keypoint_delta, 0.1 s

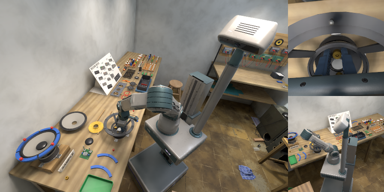R -67 785 606, 0 100 0, -22 0 -97, 20. Base. Camera 848, 6 62 79, 99 -10 0

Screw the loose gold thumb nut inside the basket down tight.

R500495499496500512504500492 B500500500
